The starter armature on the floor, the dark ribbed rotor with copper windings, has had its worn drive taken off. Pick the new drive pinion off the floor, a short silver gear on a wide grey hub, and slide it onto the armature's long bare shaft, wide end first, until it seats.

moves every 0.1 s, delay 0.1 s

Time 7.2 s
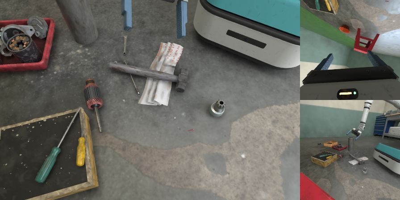C563 R502573324501543410591537520110e526458387

hold
R500503500
R500510500e500510500
R500518500e500518500
R500522500e500523500
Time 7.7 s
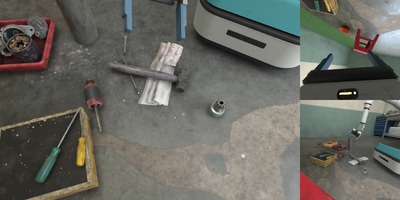C563 R502576324501544410591537520110e525459386

R500521500e500521500
R500517500e501518500
R500509500
hold
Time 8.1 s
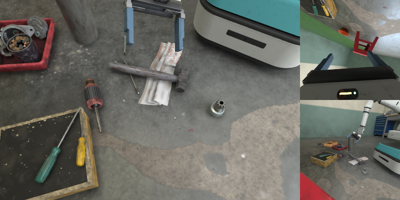C563 R502584324501543410591537519110e525468387

hold
hold
hold
R499501500501498503492
R497502499503495506484
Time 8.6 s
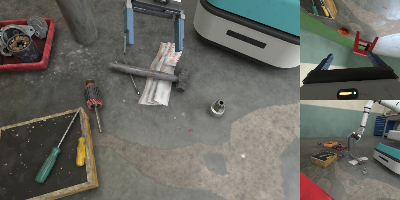C563 R502584324501543410591537520110e526469387

R495505498505491511500
R493508498508488516485
R491511498510484520500
R489512497511482523493
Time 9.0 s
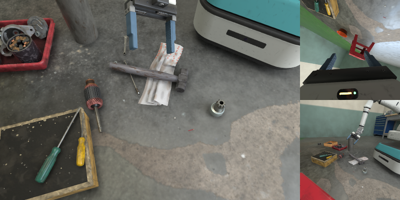C563 R501586323505550413581549532086e526469386

R488515497512481525500
R488516497513480525492
R487517498513480524500
R487517498513480524492
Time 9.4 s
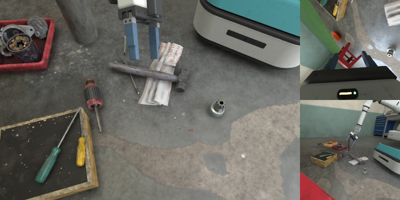C563 R496592322507565424549564560071e527469383

R487518498513480524500
R487519498514479524493
R487520498514479523500
R487520498514479523492
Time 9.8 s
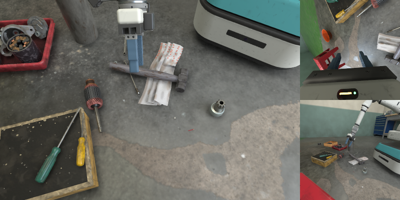C563 R490600321503579439505561579056e528471378

R486521498514479522500
R486522498514478522492
R486522497515478521500
R486523498515478521493
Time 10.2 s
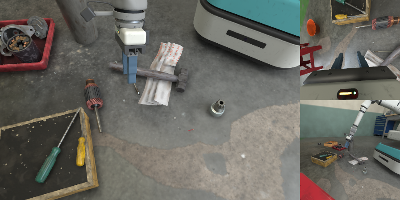C563 R485609320492589454463540584039e530476371

R486523498515478521500
R486523499516478520500
R486523497516478520500
R485523497516478520500
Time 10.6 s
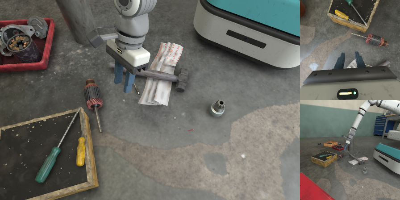C563 R479618319477592469430507571032e531483365

R485524497517478520500
R484523497517478519500
R485524497518478518500
R485524498518478518500
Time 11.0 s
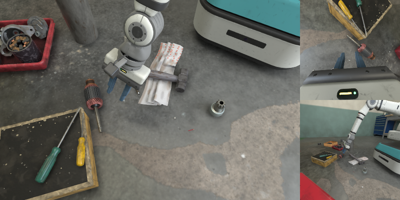C563 R473628318460589480414471542032e532494358

R486524497519478519500
R485522497519479519500
R486520497517482517500
R488517498514485514500
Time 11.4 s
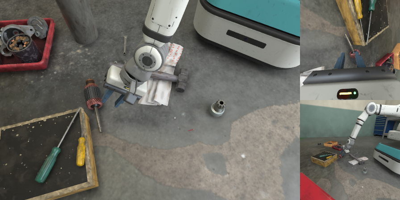C563 R467638317442580487419442504032e534508354

R492512499510489510500
R495507499507493507500
hold
R500502500501499501500
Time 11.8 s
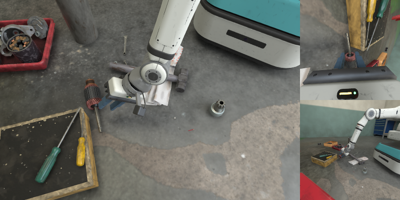C563 R463643316432572488430431480032e535518352

hold
hold
hold
R497503500
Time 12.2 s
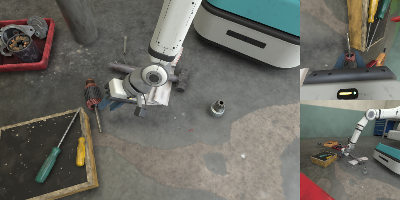C563 R463644316431572488431431479032e535519352

R494508500500500500496
R489515500
R486519500500500500494
R484520500
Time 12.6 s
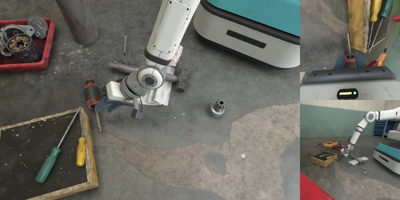C563 R459648316432572489431431479028e535523353

R485517498500499500497
R488514498
R490510498
R493507499
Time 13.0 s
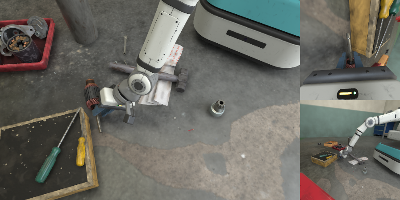C563 R454655315432572488431431478023e534535356

R495504499
hold
hold
R500500500
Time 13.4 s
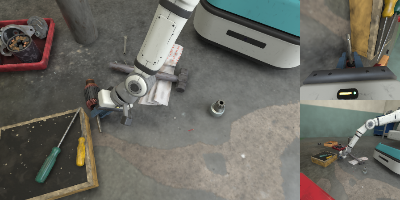C563 R452657315432572488431431478023e535539358

hold
R500500500499500500477
hold
hold
hold
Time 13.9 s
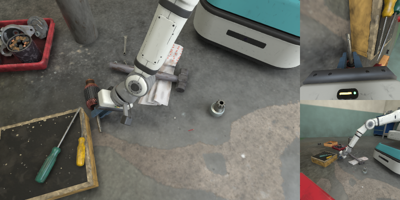C563 R452657315432572487431431479015e535539358

hold
hold
R500501500500501500500
hold
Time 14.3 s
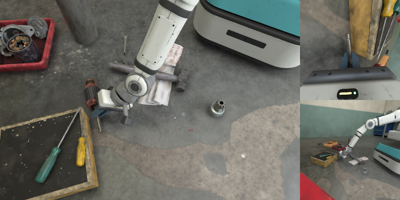C563 R452657315431572487431431478011e535539358

hold
hold
R504500501500496500500
R507500502500492500500
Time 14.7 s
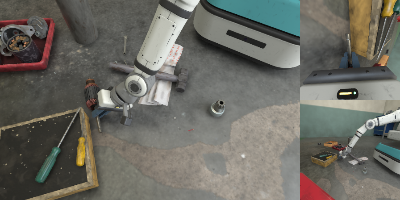C563 R452657315431572488431431479011e535539358

R510500504500489500500
R511500505500487499500
R512501506500486499500
R512501506500487499500
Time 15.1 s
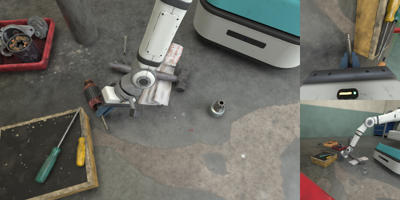C563 R456657316434571476436430467011e532535359

R511501506500488499500
R509501506500490499500
R506501504
hold
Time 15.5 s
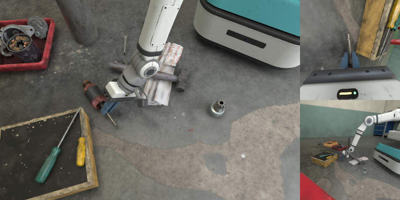C563 R460656318439571465443430457011e529531362

hold
R501501502500500499512
hold
hold
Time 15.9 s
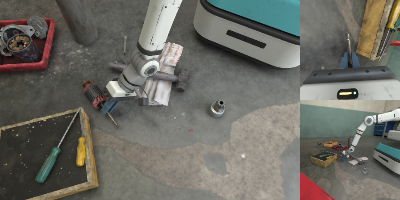C563 R460657318440571464443430456012e528531363

hold
R501498500500501500500
R504494501499503500500
R508488503496506500500
